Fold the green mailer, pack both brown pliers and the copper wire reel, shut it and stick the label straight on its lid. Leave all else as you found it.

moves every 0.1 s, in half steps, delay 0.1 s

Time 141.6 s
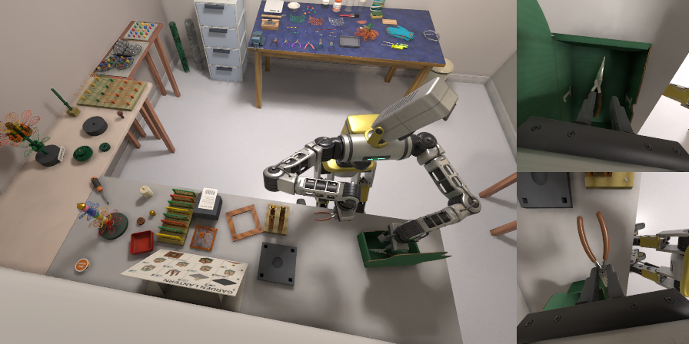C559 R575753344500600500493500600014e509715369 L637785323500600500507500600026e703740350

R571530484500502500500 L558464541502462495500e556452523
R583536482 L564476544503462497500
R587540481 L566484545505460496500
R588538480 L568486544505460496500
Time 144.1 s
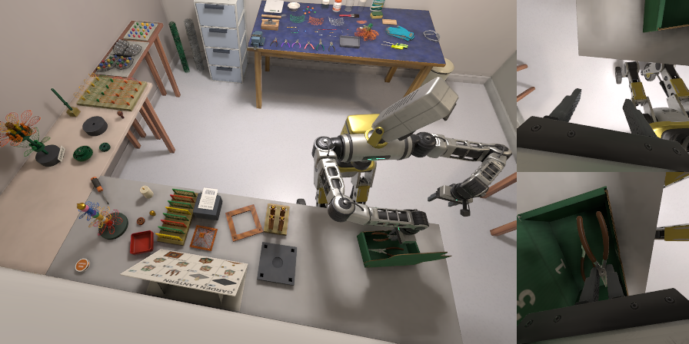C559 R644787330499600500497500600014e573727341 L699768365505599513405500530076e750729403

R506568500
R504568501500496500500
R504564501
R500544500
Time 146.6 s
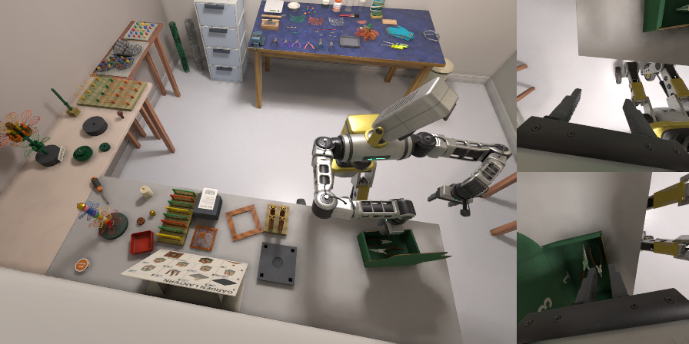C559 R624771337500600499494501600022e552717343 L699768365504599513405500530076e750729403

R407474517503498501500e410494533
R405472518503498501528
R405472518
R407472517500500500500
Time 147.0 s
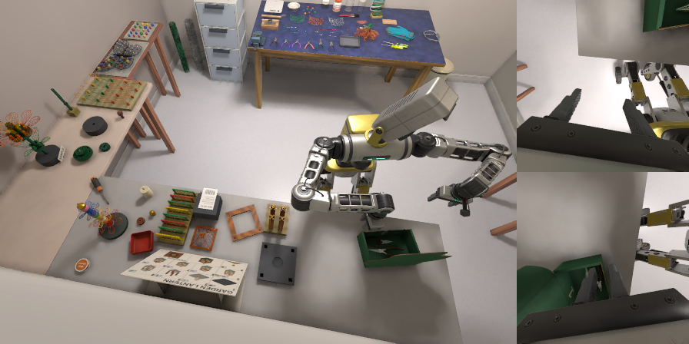C559 R604765340500600500493500600031e532715350 L699768365504599513405500531076e750730403

R407474517
R408474516
R424478513
R444484511501498502500
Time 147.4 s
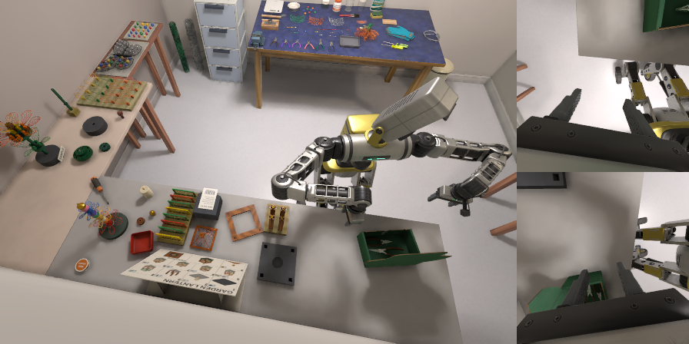C559 R584759344501600500493500600050e515716363 L699768365504599513405500531076e750729403

R470490506
hold
hold
hold
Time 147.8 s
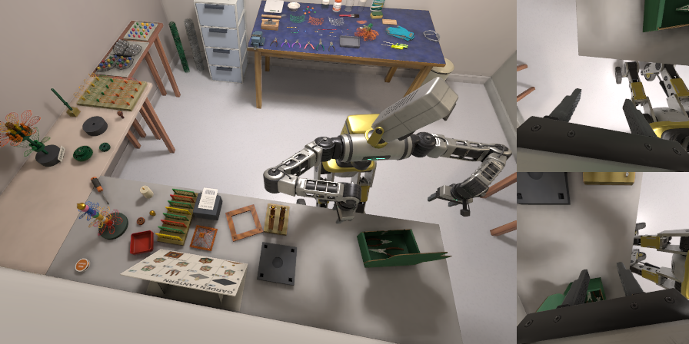C559 R576756345500600500492500600050e509717368 L699768365504599513405500530076e750729403

hold
B499500497
B497500491
B495500484
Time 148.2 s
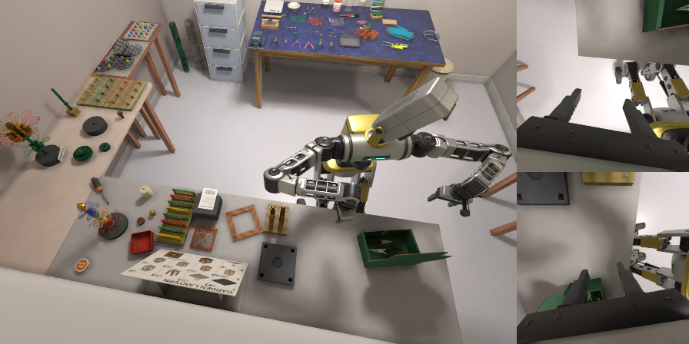C559 R575756346500600500493500600050e509716370 L698768365505599513405500532076e749729402

B493500478
B491500471
R498500501 B489500465
L497500499 B487501459
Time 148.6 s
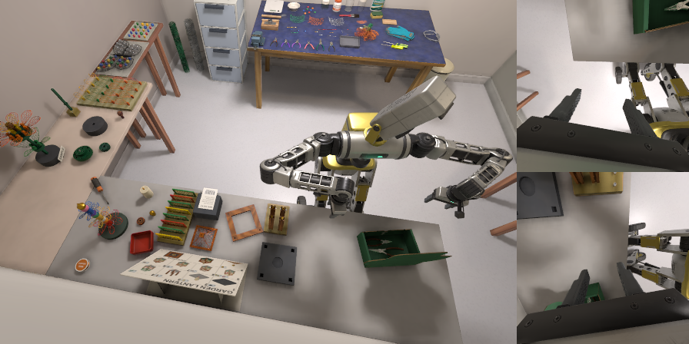C559 R568756354500600500502500600050e504717383 L692768362506599513408500539076e746729395

B485501454
L500500500 B483501448
R500500500500502500500 B482501443
B481501438
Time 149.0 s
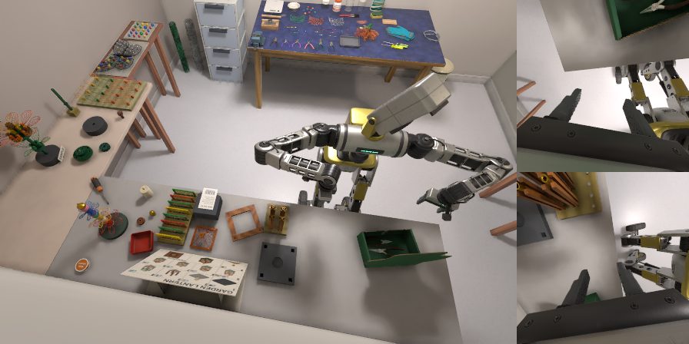C559 R559756368500600500515500599050e500717401 L683768359507599512414500551076e742730386

R500500500 B479501434
B478501430
B477502427
B476502423
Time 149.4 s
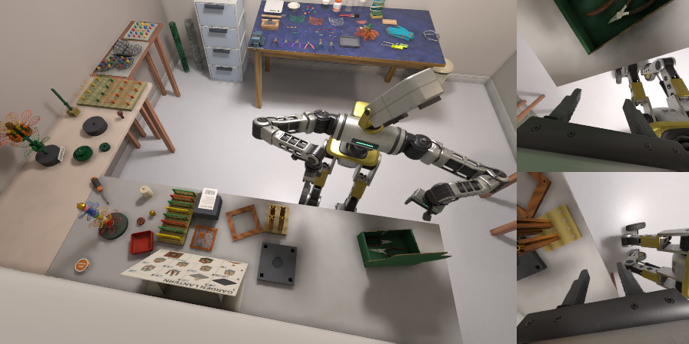C559 R548756391500600500535500594050e497717435 L668768357510599510426500567076e732730372

B474502421
L498500501 B474502418
R501500502 B474502417
B474502415
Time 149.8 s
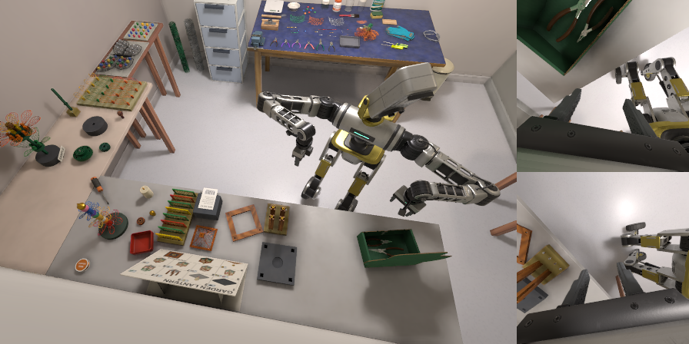C559 R542756420500600500557500582050e503717475 L650768359512599508445500583076e716730359

B473502415
B473502415
R500500500 B473502415
B473502416
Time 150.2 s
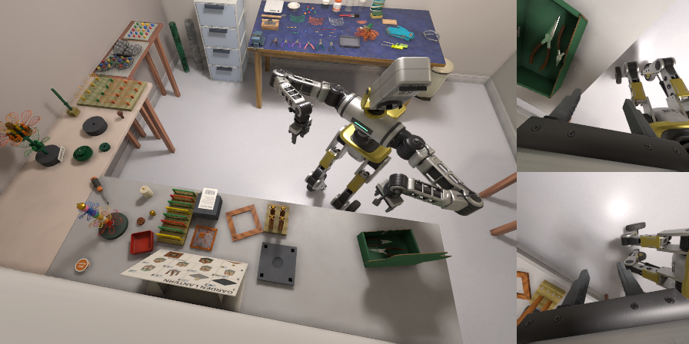C559 R543756452500600500576500565050e519717515 L632768366514599504468500595076e696730348

B474502417
B474502419
B475502421
B476502424
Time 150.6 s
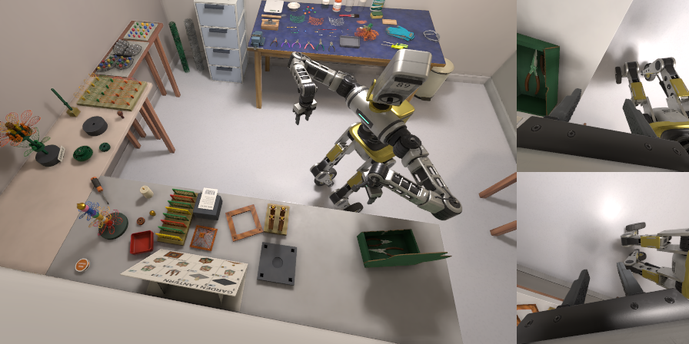C559 R552757482500600500590500544050e545717549 L617768376514599501492500600076e674730344

B477501427
B478501431
B480501435
L501500497 B481501440
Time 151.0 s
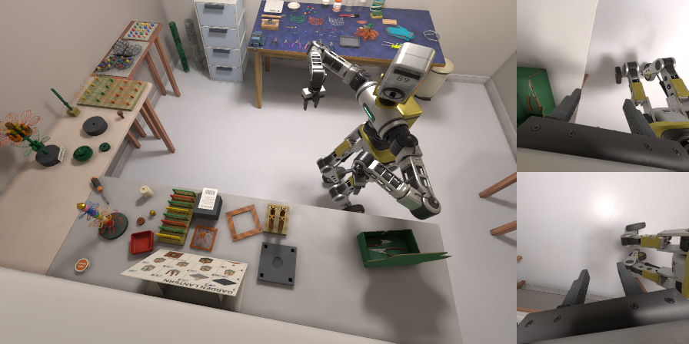C559 R566756506500600500597500524050e574717573 L606768389514599498514500599076e654730344

R499500498 B483501445
B484501450
B486501455
B488500461
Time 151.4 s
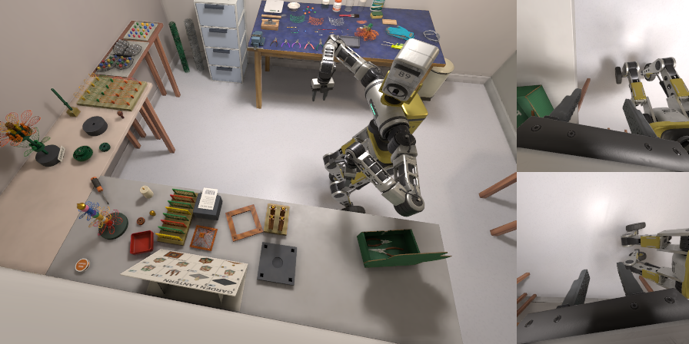C559 R579756521500600500600500508050e599717586 L600768398514599496529500596076e640730347

B490500467
L500500500 B491500473
R499500498 B493500480
B496500486
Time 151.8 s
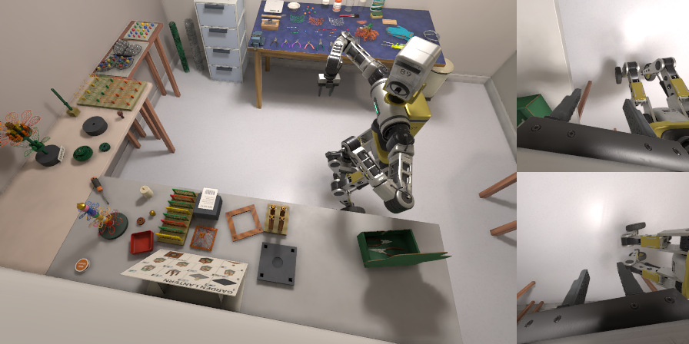C559 R589756529500600500600500498050e617717593 L597768405513599494539500592076e630730351

R497500499500498500500 B498500493
L499500498 B500500498
B503500501
B508500501
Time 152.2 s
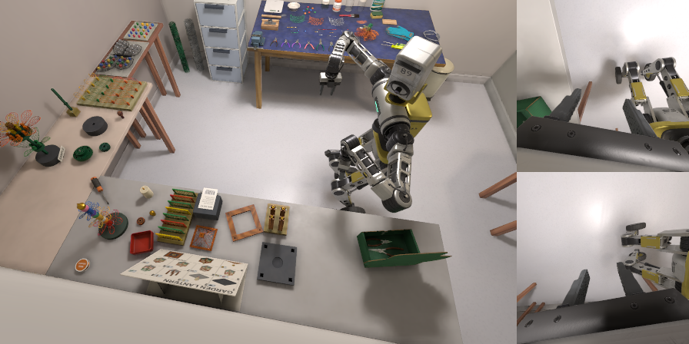C559 R590756530500600500600500498050e619717594 L597767406513599494540500592076e629730351

B513500501
B517500501
B520500501
B524500501
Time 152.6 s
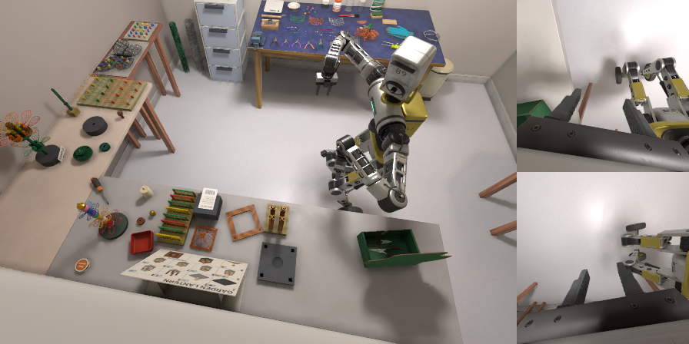C559 R583756530500600500600500498050e614717594 L591767406513599494540500592076e625729351

B528500502
B532500502
B536500502
B540500503
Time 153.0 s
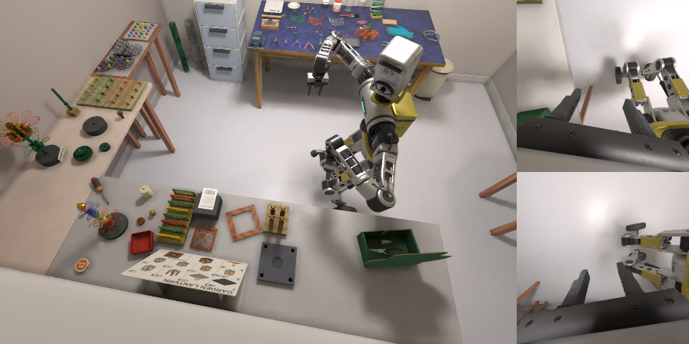C559 R571756530500600500600500499050e601717594 L579767406513599494539500592076e614729352

B543501503
B547501503
B550500503
B553500504
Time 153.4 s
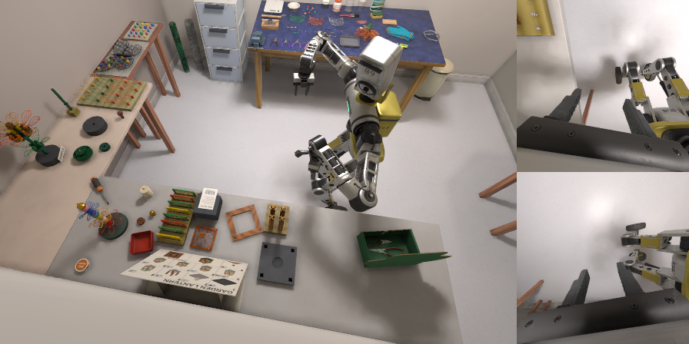C559 R551756530500600500600500499050e582717595 L560767406513599494538500592076e596729352

B555500504
B558500504
B561500504
B564500504
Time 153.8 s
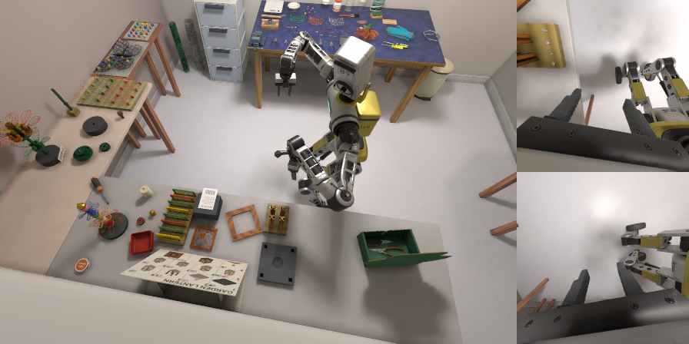C559 R526756530500600500600500501050e557717595 L537767407513599495537500593076e574729353

B566500504
B568501505
B570501505
B571500505
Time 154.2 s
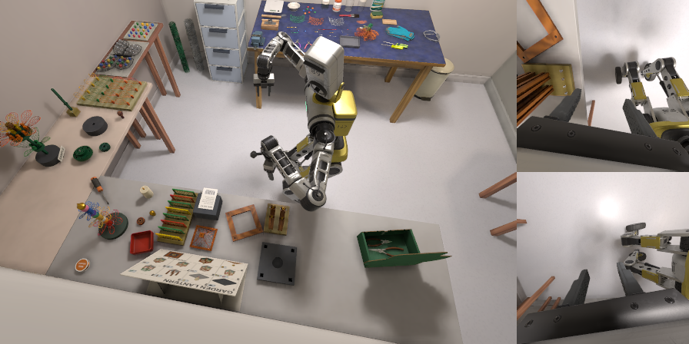C559 R496756530500600500600500502050e527717595 L509767407513599495536500593076e547729353

B572500505
L501500502 B574500505
B575500505
B576500505
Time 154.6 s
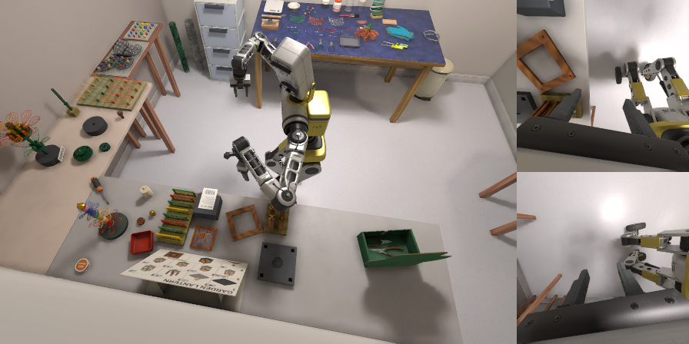C559 R464756529500600500600500503050e494717595 L478767406513599495535500594076e518729353

B576501505
B576501505
B576501505
B576500505
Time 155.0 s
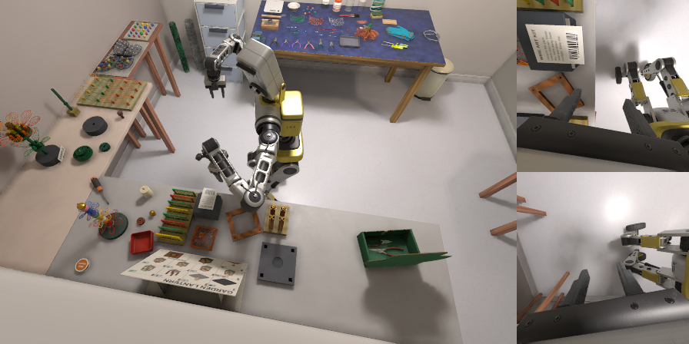C559 R430756528500600500600500505050e459717594 L446768405513599495533500594076e487729353

B575500505
B575500505
B574500505
B573501505
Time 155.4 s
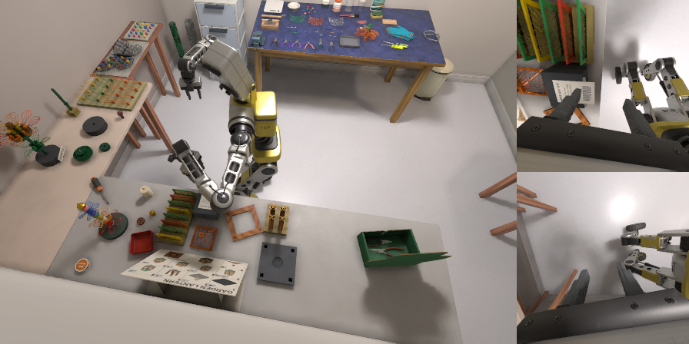C559 R396756526500600500600500507050e424717593 L414768403513599495532500595076e456730352

B571501505
B570500505
B568500505
B566500505
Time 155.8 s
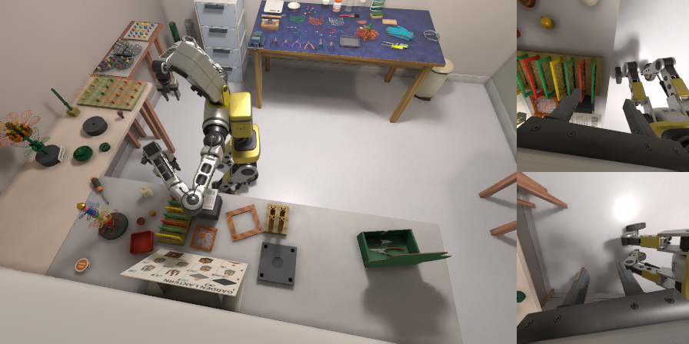C559 R361756523500600500600500508050e384717590 L381768401513599496530500595076e420729350

B564500504
B562500504
B559501504
B556501504
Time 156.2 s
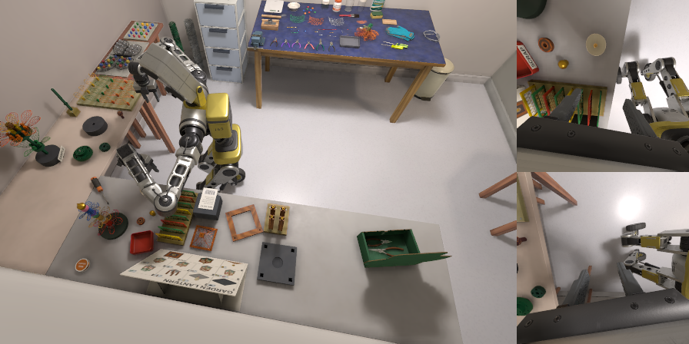C559 R337756521500600500600500509050e362717589 L358768399514599496529500596076e400729349

B554500504
B551500503
B547500503
B543500503
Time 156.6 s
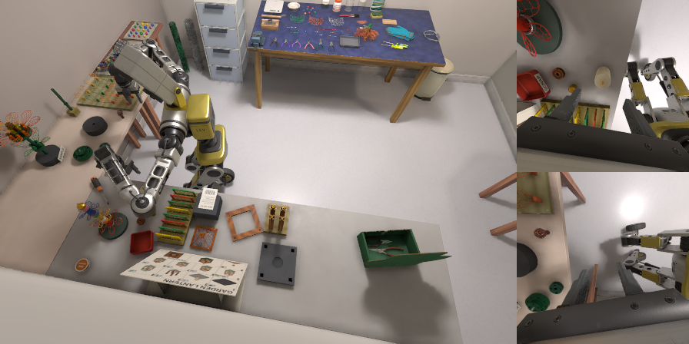C559 R313757519500600500599500510050e337717586 L336768397514599496528500596076e378729347

B540500503
B537500502
B533500502
B529500502
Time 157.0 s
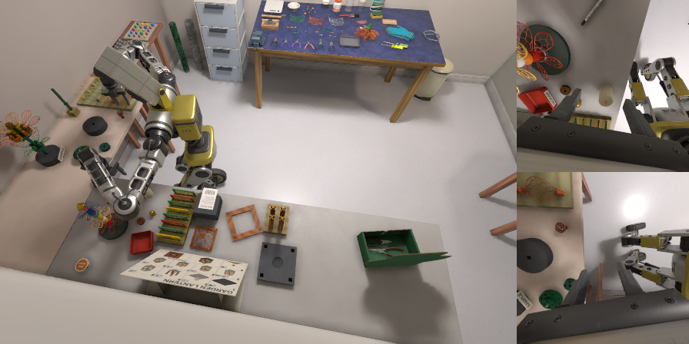C559 R296756517500600500599500511050e319717585 L320768396514599496527500596076e361729346

B525500502
B521500502
B517500501
B513500501
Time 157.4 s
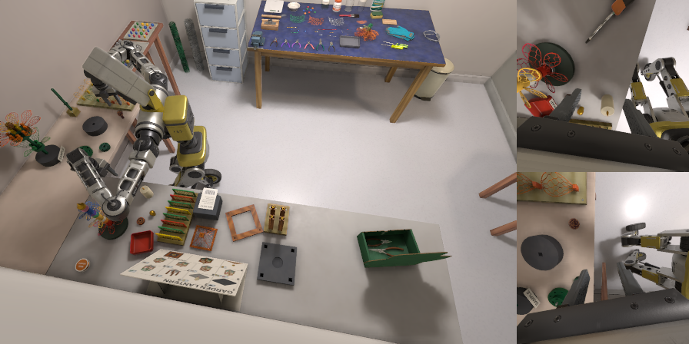C559 R286756516500600500599500512050e307717584 L310768394514599496527500596076e351730345

B509500500
B505500500
hold
hold
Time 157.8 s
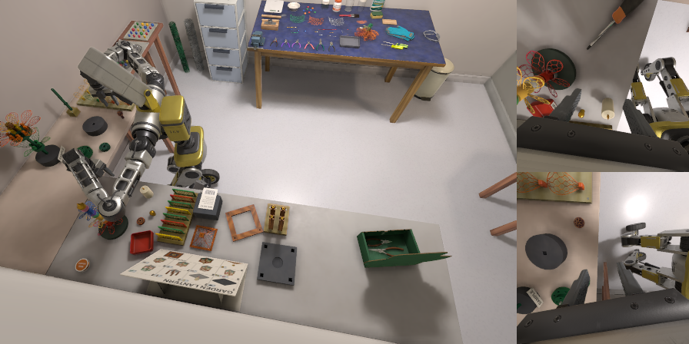C559 R282756515500600500599500512050e302717583 L307768394514599496527500596076e347730345

hold
hold
hold
L523496486
L547492471
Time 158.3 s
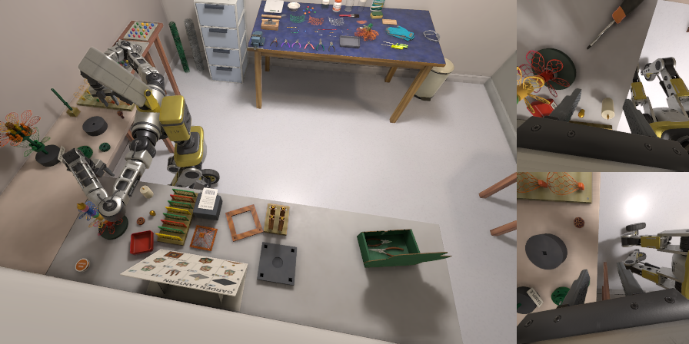C559 R282756516500600500599500512050e302717583 L307768394514599496527500596076e349729344

L568488458
L578488450
L582488444
L582490443
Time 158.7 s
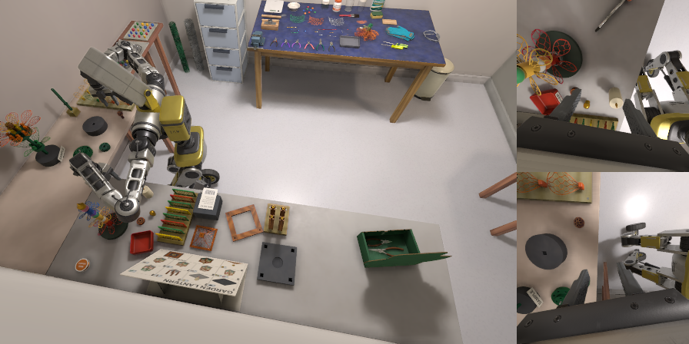C559 R282756515500600500599500512050e302717583 L320765386513599496527500596076e367729344

L575494436e633490543
L567500431e629468557
L556504422499496504500e618450572
L545508415499492509500e600446576
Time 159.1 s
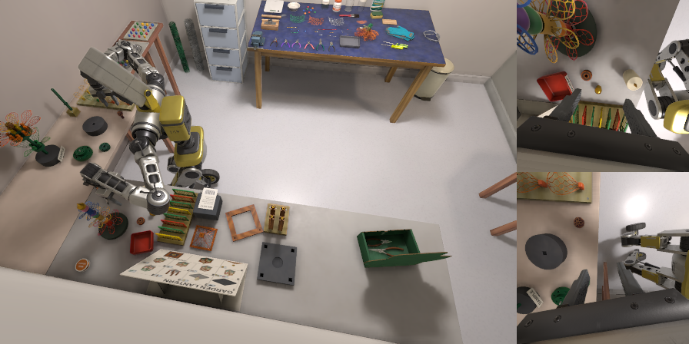C559 R282756515500600500599500512050e302717583 L336764372513599497527500596076e396726353

L532514409499488511500e567460562
L520518404500486513500
L507520403498486513500
L494522403499488515500
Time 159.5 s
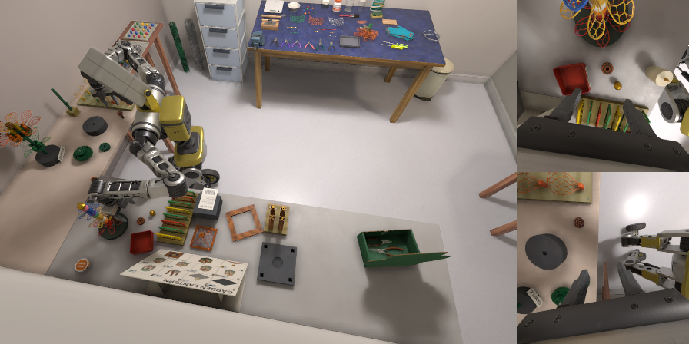C559 R282756516500600500599500512050e302717583 L344767353506600498519501598076e412718366

L478524406499488515500
L465524409501488515500
L453524412500486513500e459518461
L446526417498486513500e452520459
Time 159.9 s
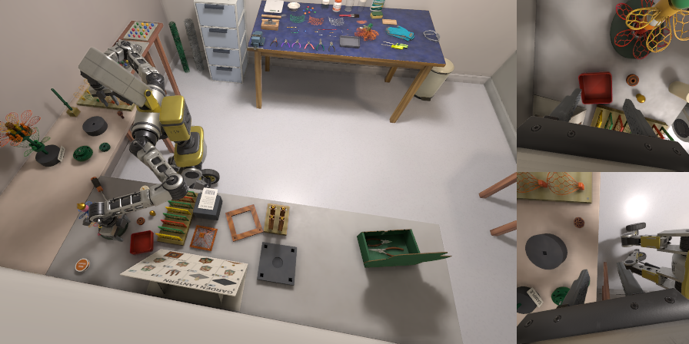C559 R282756516500600500599500512050e302717583 L341772332495600498509503600076e409720363

L437526422499486515500e448524459
L431526426499488515500
L421530436501488515500
L413532449501486515500
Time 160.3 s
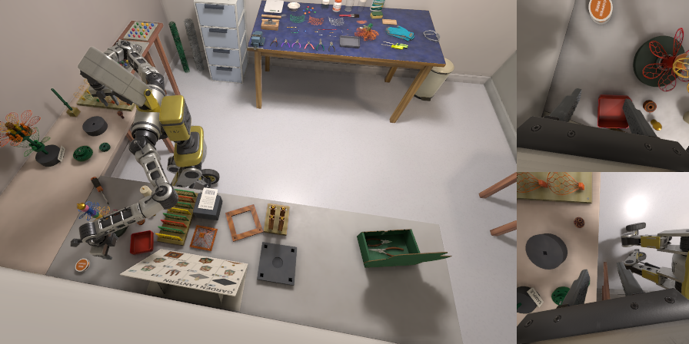C559 R282756515500600500599500512050e302716583 L327778313484599497498503600076e395725352

L406532465499486515500
L400534479499486515500
L396534493501486515500
L399534503501488515500
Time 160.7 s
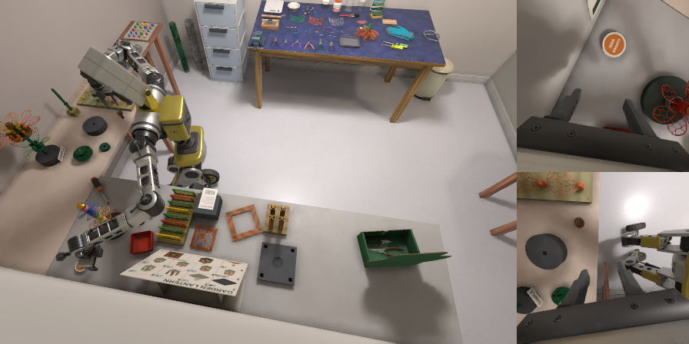C559 R282756516500600500599500512050e302716583 L308785306475597494487502599076e381727346

L415528504501488515500
L437520502501488515500
L465510502499492511500
hold
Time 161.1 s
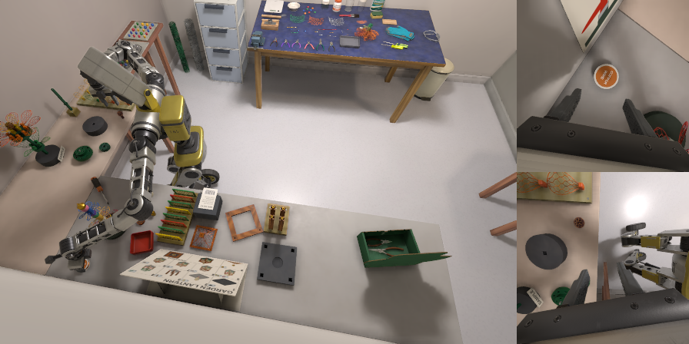C559 R282756515500600500599500512050e302716583 L292791306466594492478500598076e373729345

hold
hold
L473524496
L451550491
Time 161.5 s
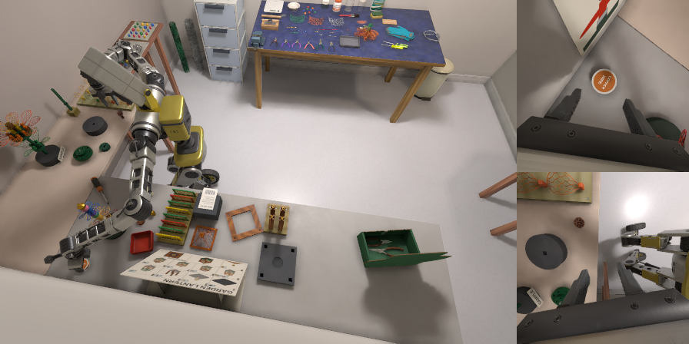C559 R282756515500600500599500512050e302716583 L291791306465593492478500597076e373729345

L453570491
L470572493
L486550496
L495522498
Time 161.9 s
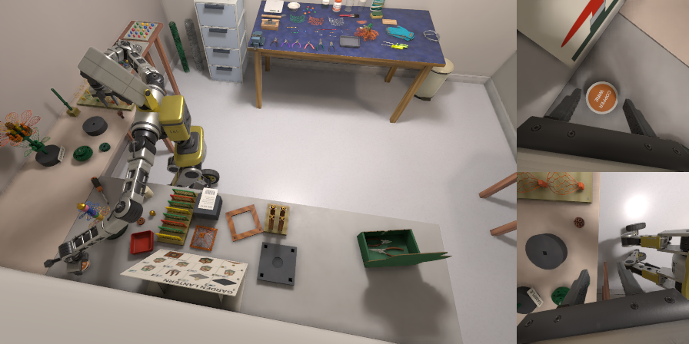C559 R282756515500600500599500512050e302716583 L283804304465593492478500597076e362732343

L502506499
hold
hold
L500502500499500498496
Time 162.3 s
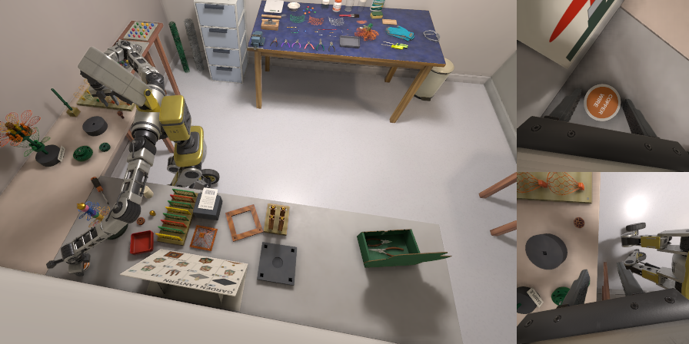C559 R282756516500600500599500512050e302716583 L282807304465593492478500597076e360732343

hold
L500502500500500500496
hold
L501502497500500500496
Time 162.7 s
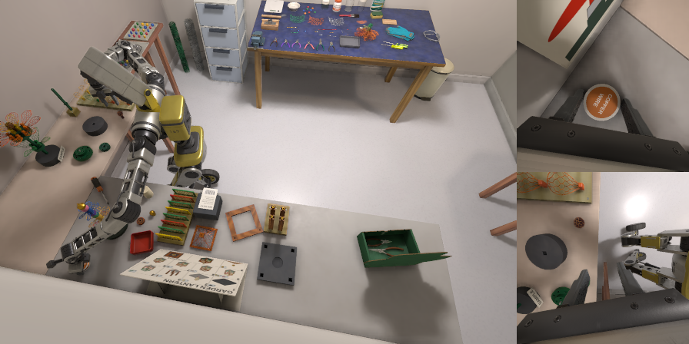C559 R282756516500600500599500512050e302716583 L282807304465593492478500597068e360732343

hold
L499502498500500500496
hold
L500502500500500500496
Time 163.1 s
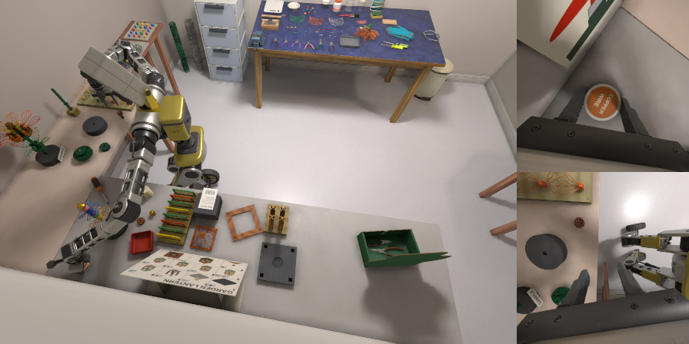C559 R282756516500600500599500512050e302716583 L282807304465593492478500597059e360732343

hold
L500502500500500500496
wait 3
L500488500
L502472499
L509452501
L523438505
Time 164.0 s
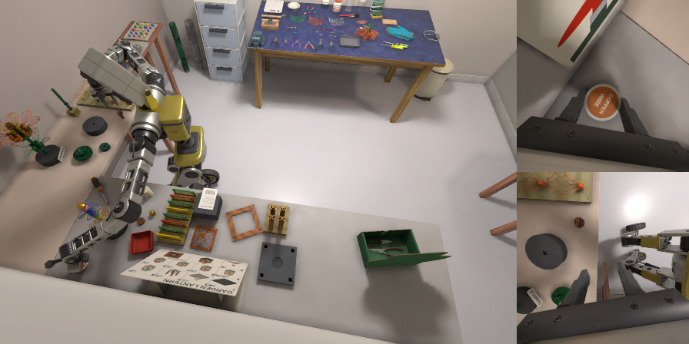C559 R282756515500600500599500512050e302716583 L283803304465593492478500597058e361732343

L544426506
L561422505501500497500e570490508
L580430504501502491500e565494512
L590440505503504484500e560494513
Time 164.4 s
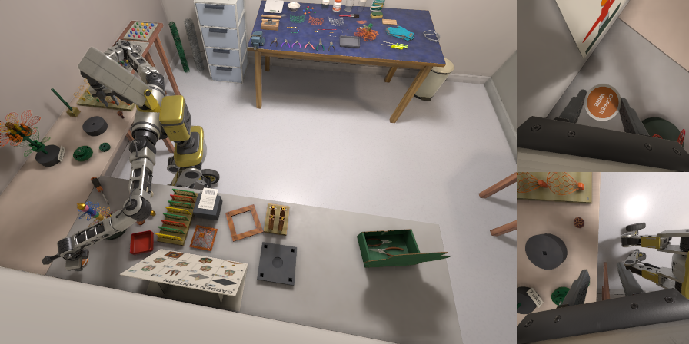C559 R282756516500600500599500512050e302716583 L293787305466594492478500597058e373729344

L597450505504504482500e554490515
L600454508504506482500e552494516
L600454521504506480500e553488520
L594452533504506480500e555486524
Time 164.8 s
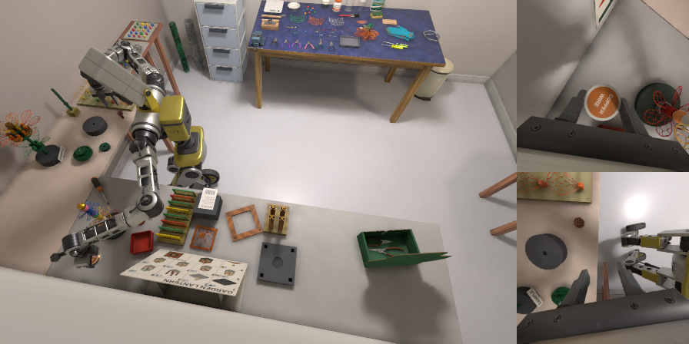C559 R282756515500600500599500512050e302717583 L314776307478598495481501598058e385728348

L586452549504506480500e553486526
L578450560504506480500e546488524
L568448570504504480500
L560450577504504482500e539474527
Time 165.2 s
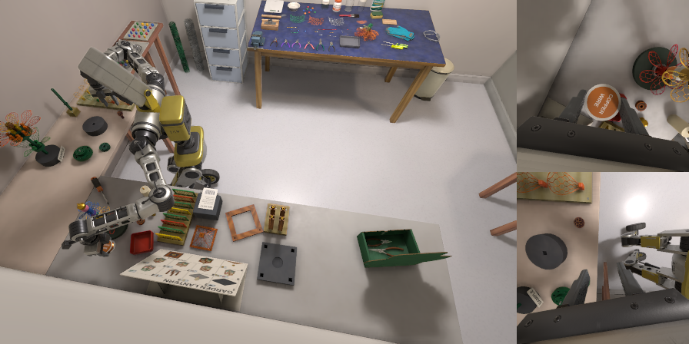C559 R282756515500600500599500512050e302717583 L332766318493600497485502599058e397725353

L550450584506506479500e536450532
L539448590506506479500e527426535
L522448594504506480500e512410536
L509452594504506482500e496422527
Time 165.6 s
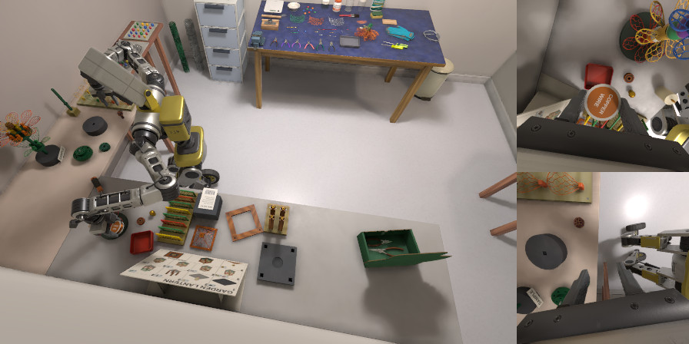C559 R282756515500600500599500512050e302717583 L343753338509600499489502599058e405710362

L500462580506504481500e486442513
L497472560506504481500e477448508
L497484535e483464506
hold
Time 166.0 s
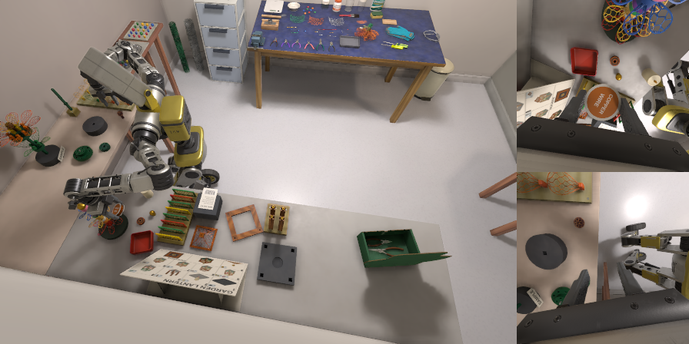C559 R282756515500600500599500512050e302717583 L343747351521598501492501600058e402700364

hold
hold
hold
hold
L498500501
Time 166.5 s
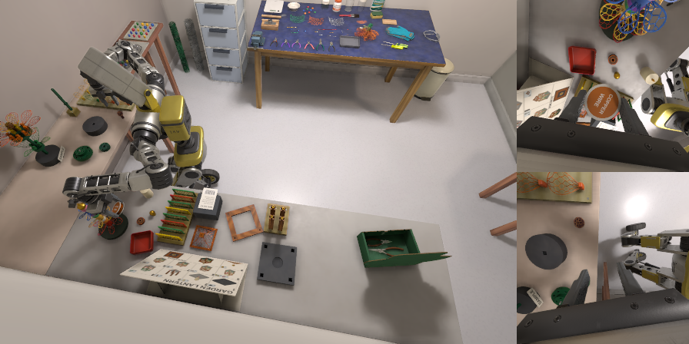C559 R282756515500600500599500512050e302716583 L343747351521598502492500600058e402699365

hold
L498500501
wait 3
B498500500
B495500500
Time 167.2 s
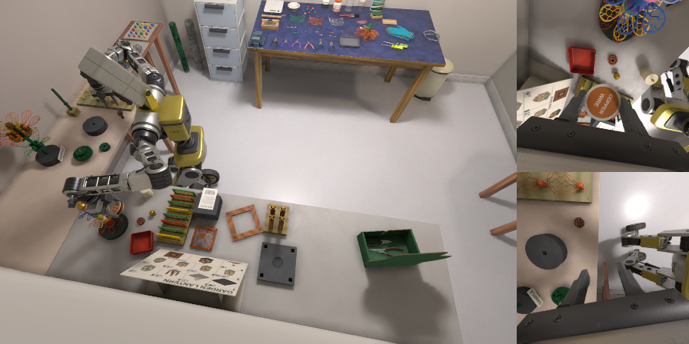C559 R282756515500600500599500512050e303716583 L342747352521598502492500600058e402699364

B491500500
B486500500
B482500500
B479500501
